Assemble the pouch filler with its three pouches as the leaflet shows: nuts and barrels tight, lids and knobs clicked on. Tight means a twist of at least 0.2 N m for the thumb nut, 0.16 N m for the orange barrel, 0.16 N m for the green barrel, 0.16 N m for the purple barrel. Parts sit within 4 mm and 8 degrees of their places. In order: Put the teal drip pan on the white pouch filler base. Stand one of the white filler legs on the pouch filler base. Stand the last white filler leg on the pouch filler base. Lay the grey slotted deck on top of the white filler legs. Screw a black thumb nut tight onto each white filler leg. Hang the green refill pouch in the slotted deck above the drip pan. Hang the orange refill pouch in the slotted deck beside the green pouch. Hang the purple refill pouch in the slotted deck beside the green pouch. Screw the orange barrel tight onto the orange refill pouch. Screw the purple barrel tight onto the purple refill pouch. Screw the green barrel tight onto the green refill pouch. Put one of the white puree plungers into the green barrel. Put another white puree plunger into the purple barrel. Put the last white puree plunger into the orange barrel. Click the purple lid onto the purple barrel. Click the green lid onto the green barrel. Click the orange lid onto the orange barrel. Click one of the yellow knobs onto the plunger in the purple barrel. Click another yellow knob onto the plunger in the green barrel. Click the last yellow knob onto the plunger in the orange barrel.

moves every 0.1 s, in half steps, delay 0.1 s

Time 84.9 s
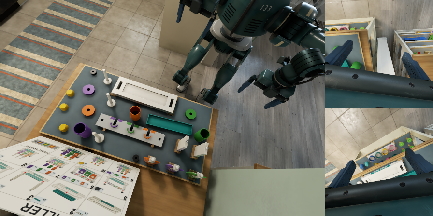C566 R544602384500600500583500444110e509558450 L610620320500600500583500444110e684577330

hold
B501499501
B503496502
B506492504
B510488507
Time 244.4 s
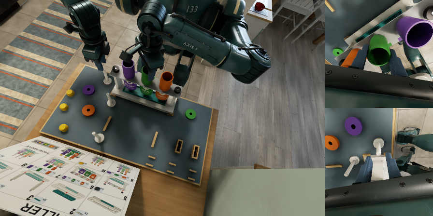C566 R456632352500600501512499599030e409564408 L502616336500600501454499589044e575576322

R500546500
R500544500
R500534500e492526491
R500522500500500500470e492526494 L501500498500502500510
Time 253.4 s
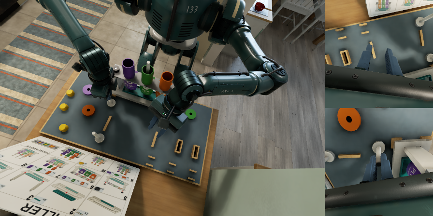C566 R464644323500600500512500599010e422566381 L511626283470590468427500568030e599587320

R502422501
R505400504
R508386506e516452522
R513380510
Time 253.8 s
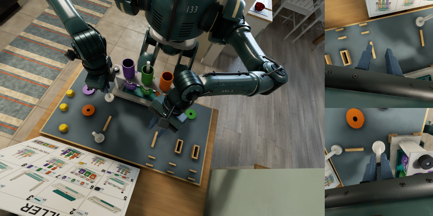C566 R464627323500600499512501599010e423561385 L511626283470590468427500568030e599587320

R517380514
R519384518
R524390521
R540410533
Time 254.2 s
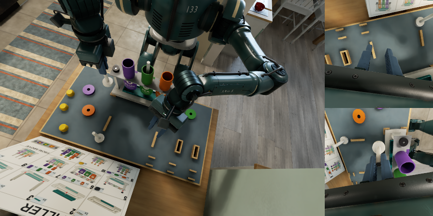C566 R467604325500600499513501599010e428550389 L511626283470590468427500568030e599587320

R554436545
R558470550
R556498549
R541512535
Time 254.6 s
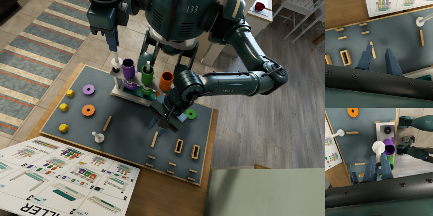C566 R479586335500600499513501599010e432543393 L511626283470590468427500568030e599587320

R524516518
R509510507
hold
R500500500
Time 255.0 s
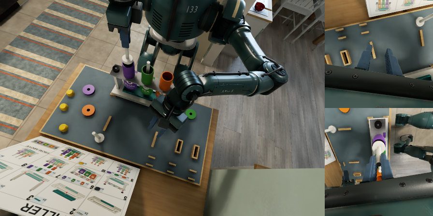C566 R485588340500600500513500599010e433542394 L511626283470590468427500568030e599587320

hold
R500502500
R500508500
R500514500
R500518500
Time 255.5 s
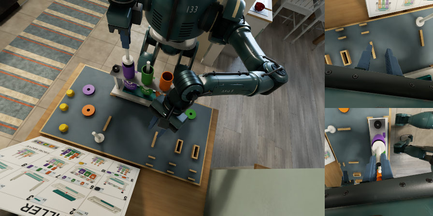C566 R485590340500600500513500599010e433543394 L511626283470590468427500568030e599587320

R500520500e499500502
R500530500
R500538500
R500544500
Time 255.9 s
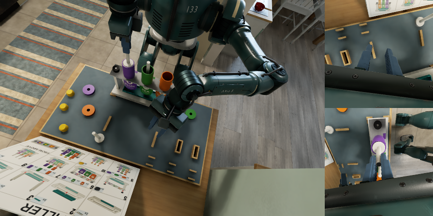C566 R485596340500600500513500599010e432543394 L511626283470590468427500568030e599587320

R500544500
R500536500
R500526500
R500518500
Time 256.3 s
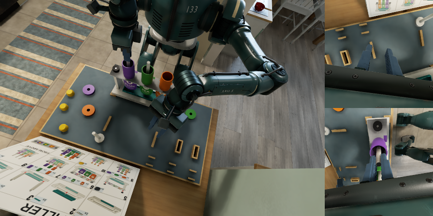C566 R485604340500600500513500599010e430546392 L511626283470590468427500568030e599587320

R500510500
R500504500
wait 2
R500502500500500500513
hold
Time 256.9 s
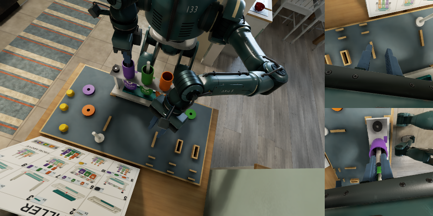C566 R485606340500600500513500599010e430547392 L511626283470590468427500568030e599587320

hold
hold
R500496500 L493498499
R500486500 L479496501
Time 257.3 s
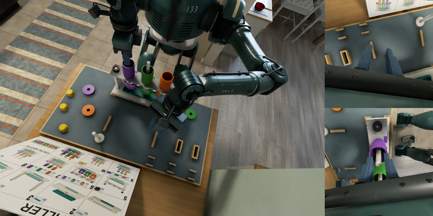C566 R485606340500600500513500599023e430547392 L511626283470590468427500568030e599587320

R496474499 L456492501
R486464499 L429490500
R470470499 L403492501
R451488498 L388496501e390488508
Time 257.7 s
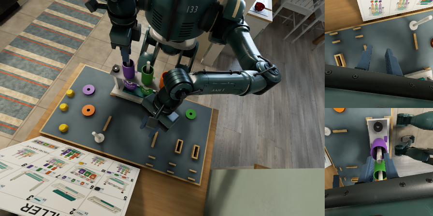C566 R484601340500600500513500599023e430546393 L501625283470590468427500568030e590586319

R435518495500500500540 L382504502e382496518
R424554497500500500540 L382516502e380506528
R420578496500500500540 L389526502e382510538
R421588497500500500532 L400530501
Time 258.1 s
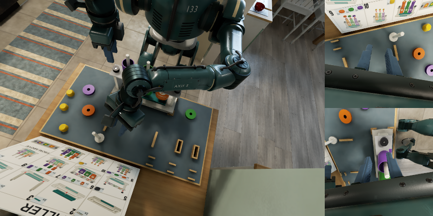C566 R470605339500600500513500599038e422551397 L476626283471590469427500568030e563586323

R427592496 L423526501
R431596497e466544514 L450520499
R436598498e472542514 L474512498
R438600498e470556509 L490504500
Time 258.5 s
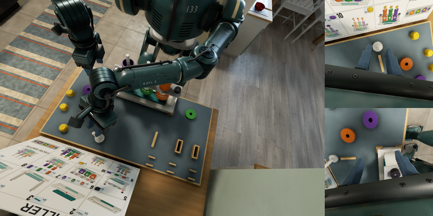C566 R455623338501600500512500599069e412562401 L459631284471590469427500568030e543589332

R441596497e471566505
R447586497 L500500497
R458566498499500502500
R473544499e489532504
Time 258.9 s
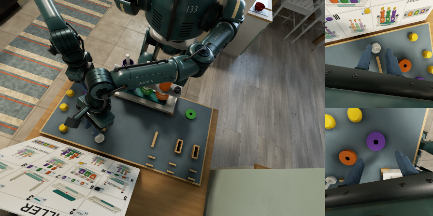C566 R440647338501600500512500599070e406574403 L457632283470590468427500568030e541589333

R486524499e491526505
R493510499e496514502
hold
hold
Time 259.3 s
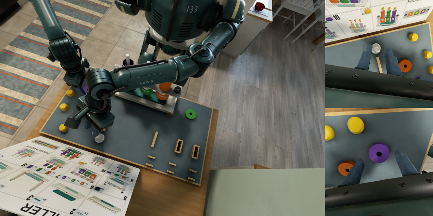C566 R436654338500600500512500599070e405579404 L457632283470590468427500568030e541589333

L500518500
L500536500
L500546500
L500544500
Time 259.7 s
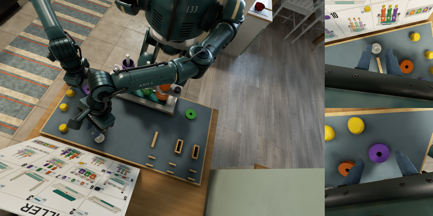C566 R436653338500600500512500599070e405579404 L457634283470590468427500568030e541591333

L500534500
L500522500500502500470
hold
L499502502
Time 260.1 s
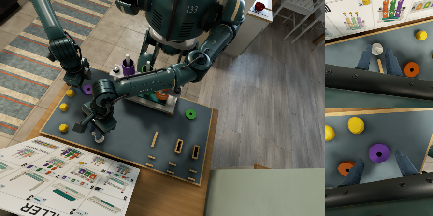C566 R436653338500600500512500599070e405579404 L457643283470590468427500568030e542596332

hold
L500500500
hold
L500498500
L503492502
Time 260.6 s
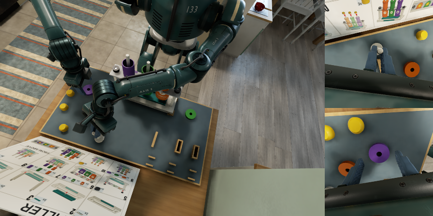C566 R436653338500600500512500599070e405579404 L457644283470590468427500569010e542596332

L508480506
L522460514
L536444525e556462470
L552430538e569452467
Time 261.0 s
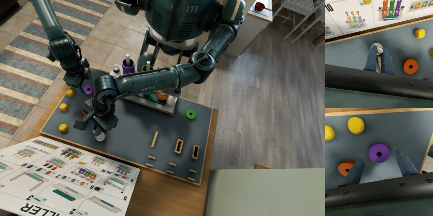C566 R436654338500600500512500599070e405579404 L459639285470590468427500569010e546593329

L564422548e579452470
L572420551e581454477
L574418552e575454485
L572418554e569454493
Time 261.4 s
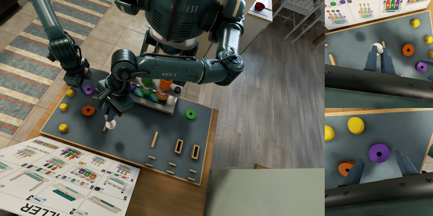C566 R436653338500600500512500599070e405579403 L470625293470590468427500569011e563583323

L572418554e567456499
L572420554e563458503
L572420554
L574418555
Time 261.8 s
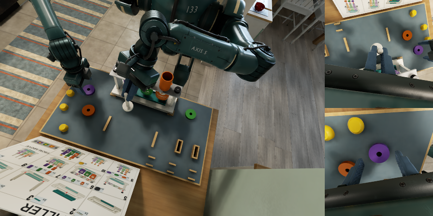C566 R436654338500600500512500599070e405579404 L487607305470590468427500569011e578573323

L575422556
L580436557
L581454558
L575480553e563486513
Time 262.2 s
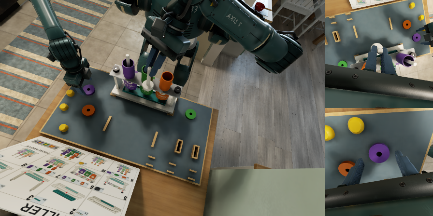C566 R436653338500600500512500599070e405579404 L505588319470590468427500569011e591566325

L564502548
L544512534
L525514520
R500500500 L509510507
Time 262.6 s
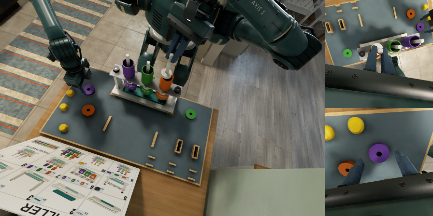C566 R436653338500600500512500599070e405579404 L519586329470590468427500569011e603565328

L503504502
hold
hold
L500508500
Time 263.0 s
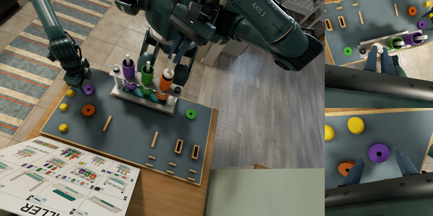C566 R436653338500600500512500599070e405579404 L520588330470590468427500569011e604565328

L499516502502498501500
L499520502
L500522500
L500530500
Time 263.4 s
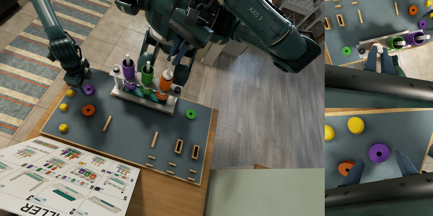C566 R436653338500600500512500599070e405579404 L520591331470590469427499568011e605567327

L500538500
L500542500
L500542500
L500536500
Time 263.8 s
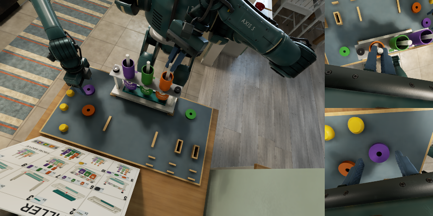C566 R436653338500600500512500599070e405579404 L520600331470590469427499568011e606571326

L502528501
L500518500
L500512500
hold
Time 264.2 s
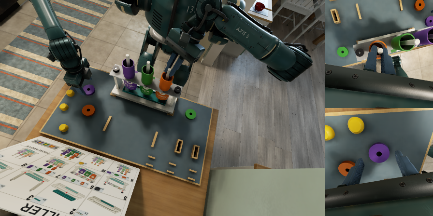C566 R436653338500600500512500599070e405579404 L520605331470590469427499568011e606574325

hold
hold
R503514500 L500502500
R503526500 L500500500
R500532500
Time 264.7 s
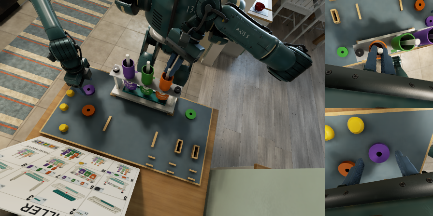C566 R437655338500600500512500599070e405580403 L520605331470590468427499568011e606574325

R500530500
R500524500
R501516498500500500460 L500500500500500500512
R500508500500500500460
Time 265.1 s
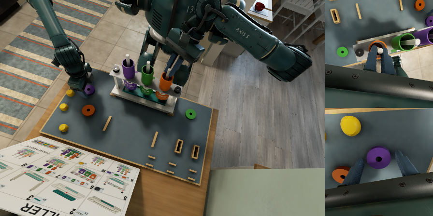C566 R437661338500600500512500599070e405582402 L520605331470590469427499568011e606574325

R500502500500500500460
R500498500500500500460
R500498500500500500460
R500500500500500500490
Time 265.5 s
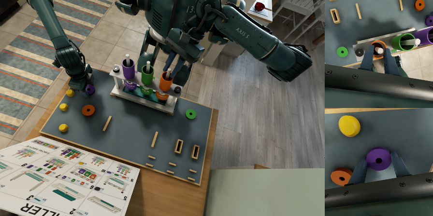C566 R437662338500600500512500599051e405582401 L520605331470590469427499568023e606574325

R502498501500500500490 L500498500
R503490500500500500490 L500490500
R504476501 L500480500
R512452501 L511464496502500497500e505478509
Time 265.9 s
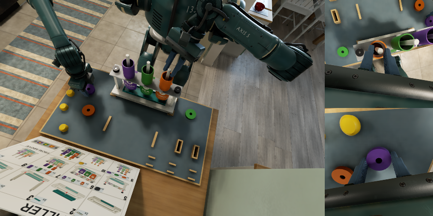C566 R437661338500600500512500599051e405582402 L520605331470590469427499568023e606574325

R522426502 L525452491505502494540
R534404501 L549458480511500489540
R540394501e514456498 L571474467519500482540
R544390502e518448496 L586508461523500480534
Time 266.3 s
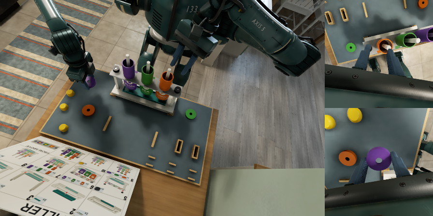C566 R443642338500600500512500599051e405577403 L528595327476594475427500568040e609570327

R547388501e523448493 L589544460523500477500e557526514
R552390502e527450488 L581574464520500480500e556528519
R556394503e531450486 L570592468516500482500e550540514
R563396503e536446483 L559606473514500485500e539550508
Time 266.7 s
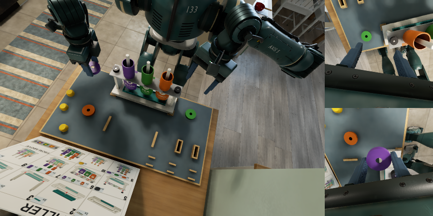C566 R454618339500600500512500599051e411565401 L547606319491599491427499568070e621576331

R569402503e542446479 L547614478513500487500e532552507
R576416503 L534618486507500491500e524550506
R583436504 L522618492504500495500e516548505
R582466503 L511612496e512544504
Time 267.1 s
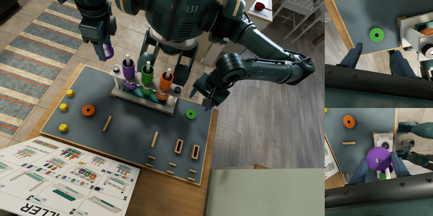C566 R470597339500600500513500599051e420553397 L556632315499600500427500568070e629587332

R573492504 L504600498501500498500e507546501
R552508502 L501572498
R532514502 L500544500
R514510501 L499518502
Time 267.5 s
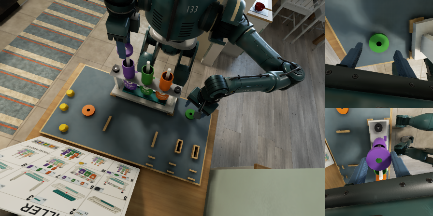C566 R484596340500600500513500599051e429548391 L557651315500600501427499568070e630597333

L500504500
hold
hold
R498506499
R498512499
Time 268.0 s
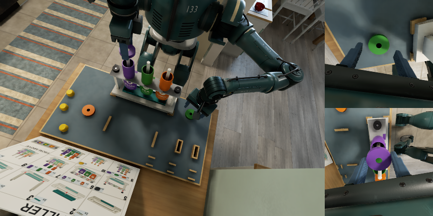C566 R485596340500600500513500599051e429548391 L557653315500600501427500568070e631598333

R498516499
R498520499
R500530500
R500538500
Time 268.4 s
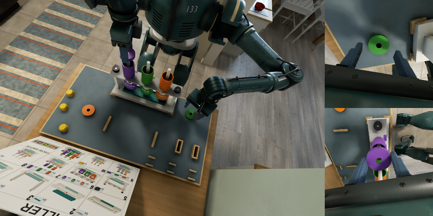C566 R485601340500600500513500599051e429549390 L557653315500600501427500568070e631598333

R500540500
R500538500
R500530500
R500520500
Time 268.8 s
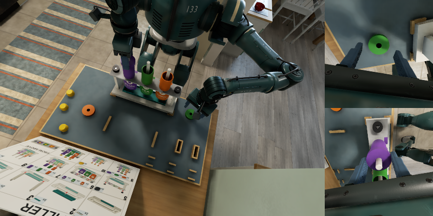C566 R485609340500600500512500599051e427552388 L557653315500600501427500568070e631598333

R500516500
R500514500
R500516500
R500520500
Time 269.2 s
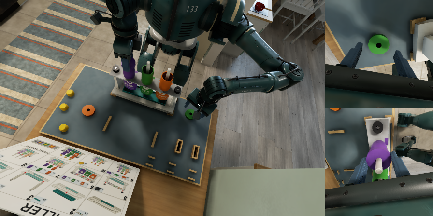C566 R485611340500600500513500599051e427553388 L557653315500600500427500568070e631598333

hold
hold
R500510500 L498514499
R500502500 L498526499
R500500500 L500532500
